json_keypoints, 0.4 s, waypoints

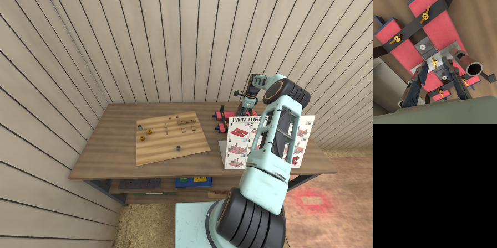R 642 -267 62, 0 0 -100, 95 -33 0, 43. Base. Head -2 48. Camera -2 132 728, 66 -2 -75, -3 -100 0
{"arm": {"points": [642.0, -267.1, 181.5, 612.9, -256.8, 61.4, 672.1, -277.2, 61.7]}, "base": [0.0, 0.0, 0.000], "head": [-0.033, 0.845]}

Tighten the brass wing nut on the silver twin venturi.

{"arm": {"points": [642.0, -267.4, 181.5, 631.7, -263.9, 61.5, 653.4, -270.6, 61.6]}, "base": [0.0, -0.1, 0.000]}
